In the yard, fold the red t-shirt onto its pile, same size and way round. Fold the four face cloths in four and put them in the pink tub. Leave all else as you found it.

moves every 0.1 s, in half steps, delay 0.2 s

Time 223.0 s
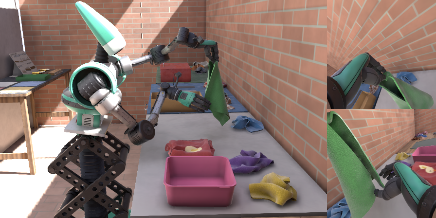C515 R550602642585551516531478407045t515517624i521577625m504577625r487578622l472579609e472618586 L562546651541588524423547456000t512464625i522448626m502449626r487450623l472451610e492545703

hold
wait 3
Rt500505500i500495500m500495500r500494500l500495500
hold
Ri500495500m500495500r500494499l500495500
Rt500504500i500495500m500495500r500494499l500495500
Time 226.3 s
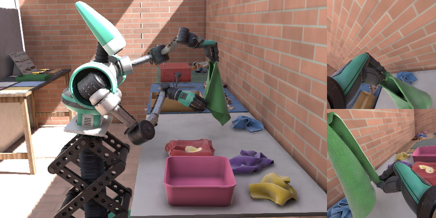C515 R550602642585551516531478407000t516539625i521550626m503547625r487547622l472549609e472618586 L562546651541588524423547456000t512464625i522448626m502449626r487450623l472451610e492545703

hold
hold
hold
hold
hold
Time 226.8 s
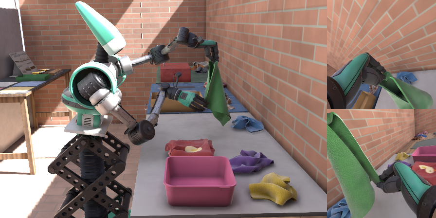C515 R550602642585551516531478407000t516539625i522550626m505548626r487547622l472549609e472618586 L562546651541588524423547456000t512464625i522448626m502449626r487450623l472451610e492545703

hold
hold
hold
hold
hold
hold
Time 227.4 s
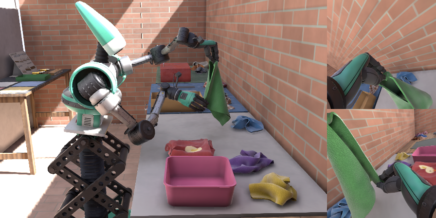C515 R550602642585551516531478407000t516539625i522550626m505548626r487547622l472549609e472618586 L562546651541588524423547456000t512464625i522448626m502449626r487450623l472451610e492545703

hold
hold
R494494496494494501500 L494496510498504501500
R487488491490488503500 L485494520498508501500
R480482487485484505500 L477492531499512503500
R476480487483480506500 L473494535499514503500
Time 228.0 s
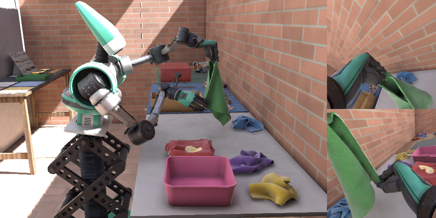C515 R549601642584551517532477408000t516539625i522550626m505548626r487547622l472549609e472618586 L562546651541588523423547457000t512464625i522448626m502449626r487450623l472451610e492545704

R475476485480478505500 L470494539499516503500
R475476485480478505500 L468496540502516504500
R475474485481476507500 L468496540500518504500
R474474488481476507500e508490463 L468498540500518504500
R474474488479476508500e511486463 L467500538499518503500
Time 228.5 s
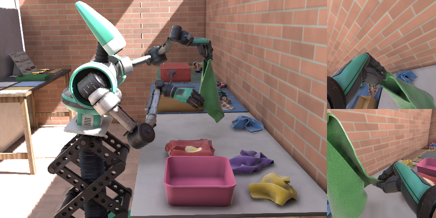C515 R543596638578558523549465420000t516539625i522551626m505548626r487547622l472549609e472618576 L555545660542589517417545467000t512464625i522448626m502449626r487450623l472451610e488548718

R476474487479476508500 L467502538499516503500
R476472487478476506500 L467506538500516504500
R475472490478478506500 L467508536500518504500
R476472492481478507500 L467510534500518504500
R477472493481476507500 L467510536499518503500e452514552
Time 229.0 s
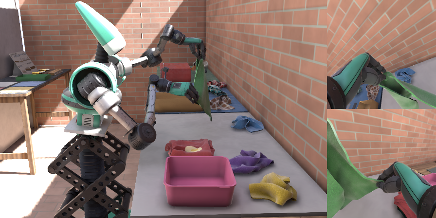C515 R537590635568568527567456440000t517539625i522551626m505547626r487547622l472549609e474616567 L547546670542590511412543481000t512464625i522448626m502449626r487451623l472451610e480552733

R478472495479476508500 L466514535499518503500e448512550
R478472495479476508500 L467514532500518504500
R477472498482476509500 L466516530498518505500
R477474498482476509500 L466520530497518504500
R478474500479476508500e516474492 L466524530499518503500
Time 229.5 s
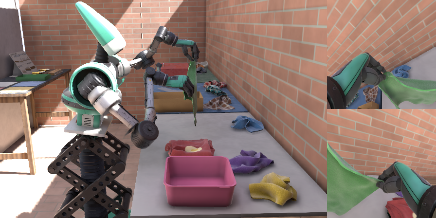C515 R530583634558577527580452464000t517539625i522551626m505547625r487547622l472549609e477612563 L538549679541591504409541496000t513464625i522449626m502449626r487451623l472451610e468556746

R478476500478476506500e519472493 L465526528500516504500
R478474500480476505500e518474496 L466526526500516504500
R478478500480476505500 L466528526500518504500
R479476502480478505500 L467526523499518503500
R478476506480478505500 L466528521499518503500
